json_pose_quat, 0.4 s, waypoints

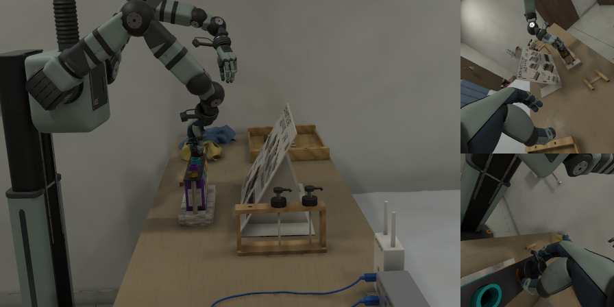R 423 -46 164, -2 2 -100, -51 86 3, 29, tips 13 18 104, 20 59 105, 5 59 105, -8 36 47. L 468 363 310, 0 -1 -100, -50 87 -1, 41, tips 13 -12 104, 19 -66 106, 5 -66 106, -8 -34 56. Base. Camera 726 -1743 603, -12 96 -26, 99 11 -5
{"right": {"position": [0.423, -0.046, 0.164], "rotation": [0.007, 0.266, -0.964, -0.012], "gripper": 0.029, "thumb": [0.013, 0.018, 0.104], "index": [0.020, 0.059, 0.105], "middle": [0.005, 0.059, 0.105], "ring": [-0.008, 0.036, 0.047]}, "left": {"position": [0.468, 0.363, 0.310], "rotation": [0.002, 0.260, -0.966, 0.005], "gripper": 0.041, "thumb": [0.013, -0.012, 0.104], "index": [0.019, -0.066, 0.106], "middle": [0.005, -0.066, 0.106], "ring": [-0.008, -0.034, 0.056]}, "base": [0.000, 0.000, 0.000]}

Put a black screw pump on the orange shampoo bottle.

{"right": {"position": [0.423, -0.045, 0.163], "rotation": [0.001, -0.060, -0.998, -0.016], "gripper": 0.014, "thumb": [0.015, 0.040, 0.098], "index": [0.019, 0.048, 0.102], "middle": [0.005, 0.050, 0.101]}, "left": {"gripper": 0.042, "middle": [0.005, -0.066, 0.105]}}
